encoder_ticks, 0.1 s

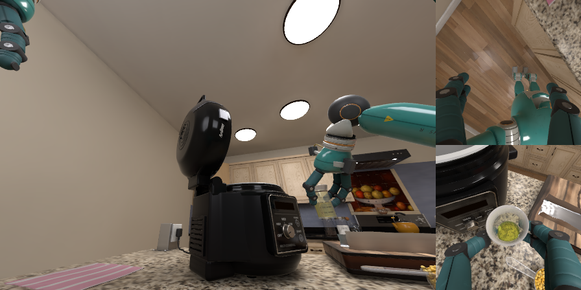R joints 2 89 62 129 -104 99 -42, 414 -467 1110, 65 -27 -71, -31 -95 8, 35, tips 0 -27 145, 12 25 146, -12 26 146. L joints 163 80 -94 94 -47 115 -35, 382 241 1243, 0 0 -100, 0 -100 0, 126, tips 0 75 145, 12 -74 147, -12 -74 147. Torso joints 411. Camera 160 -29 1053, 79 -38 48, -43 -90 0
2070,3056,2752,3520,860,3174,1566,35,0,-27,145,12,25,146,-12,26,146,3904,2954,975,3123,1509,3358,1645,126,0,75,145,12,-74,147,-12,-74,147,411

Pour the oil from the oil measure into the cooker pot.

2111,3136,2786,3416,931,3200,1473,20,0,-13,141,12,15,143,-12,15,143,3904,2954,975,3123,1509,3357,1645,126,0,75,145,12,-74,147,-12,-74,147,411
